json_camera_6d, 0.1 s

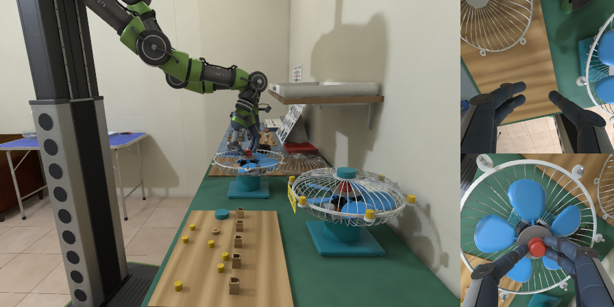R 63 -13 1001, 17 92 34, 84 -32 44, 25, tips 0 -22 145, 12 19 146, -12 20 146. L 94 -81 1213, 3 97 25, -41 24 -88, 36, tips 0 27 146, 12 -26 146, -12 -26 147. Base. Camera 407, -3 -97 -25
{"right": {"position": [0.063, -0.013, 1.001], "rotation": [-0.520, -0.213, 0.827, 0.837, -0.320, 0.444], "gripper": 0.025, "thumb": [0.000, -0.022, 0.145], "index": [0.012, 0.019, 0.146], "middle": [-0.012, 0.020, 0.146]}, "left": {"position": [0.094, -0.081, 1.213], "rotation": [0.912, 0.079, -0.403, -0.410, 0.240, -0.880], "gripper": 0.036, "thumb": [0.000, 0.027, 0.146], "index": [0.012, -0.026, 0.146], "middle": [-0.012, -0.026, 0.147]}, "base": [0.000, 0.000, 0.000]}

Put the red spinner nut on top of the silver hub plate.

{"right": {"position": [0.064, -0.012, 1.001], "rotation": [-0.855, -0.100, 0.509, 0.504, -0.393, 0.770], "gripper": 0.035, "thumb": [0.000, -0.028, 0.145], "index": [0.012, 0.025, 0.146], "middle": [-0.012, 0.027, 0.146]}, "left": {"position": [0.095, -0.080, 1.213], "rotation": [0.912, 0.079, -0.403, -0.410, 0.241, -0.880], "gripper": 0.035, "thumb": [0.000, 0.027, 0.146], "index": [0.012, -0.025, 0.146], "middle": [-0.012, -0.025, 0.147]}, "base": [0.000, 0.000, 0.000]}
